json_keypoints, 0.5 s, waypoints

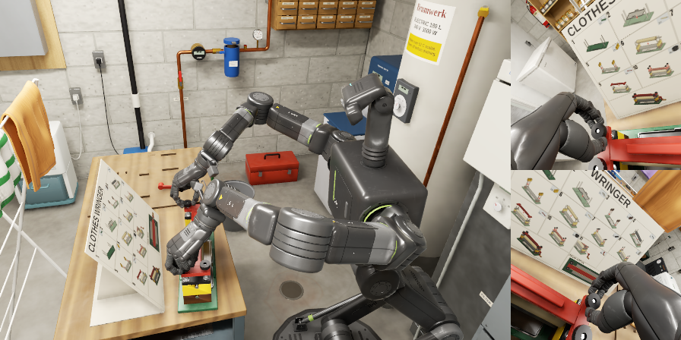R 541 -147 153, -1 0 -100, 100 1 -1, 19, tips 15 29 124, 24 63 125, 6 64 125, -10 42 56, -22 42 51. L 534 122 153, -1 0 -100, -91 -42 0, 18, tips 16 -29 124, 25 -63 125, 6 -63 125, -10 -41 56, -22 -42 51. Base. Camera 443 807 881, -10 -84 -54, -99 10 3
{"right": {"points": [541.7, -147.2, 273.2, 521.6, -147.5, 153.3, 560.5, -146.9, 153.1], "thumb": [14.6, 29.5, 123.8], "index": [23.9, 63.1, 125.1], "middle": [5.7, 63.8, 124.5], "ring": [-9.8, 41.8, 56.2], "little": [-21.9, 41.7, 51.0]}, "left": {"points": [534.5, 121.7, 273.0, 516.4, 114.0, 153.1, 551.2, 130.3, 153.0], "thumb": [15.7, -29.4, 124.3], "index": [24.7, -62.6, 125.4], "middle": [6.4, -63.2, 125.0], "ring": [-9.9, -41.4, 56.1], "little": [-22.1, -41.5, 51.0]}, "base": [0.0, 0.0, 0.000]}

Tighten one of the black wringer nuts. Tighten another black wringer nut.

{"right": {"points": [542.9, -146.1, 273.7, 534.9, -136.3, 153.8, 548.9, -156.0, 153.7], "thumb": [17.2, 45.3, 118.8], "index": [22.3, 54.9, 122.9], "middle": [5.9, 57.3, 122.3], "ring": [-10.8, 43.7, 55.3], "little": [-21.4, 41.1, 51.2]}, "left": {"points": [535.5, 123.2, 273.8, 524.1, 129.3, 153.9, 544.6, 117.5, 153.7], "thumb": [16.1, -47.6, 118.4], "index": [22.8, -54.2, 122.7], "middle": [6.2, -54.8, 121.5], "ring": [-10.0, -42.4, 55.7], "little": [-21.7, -41.5, 50.9]}, "base": [0.0, -0.1, 0.000]}
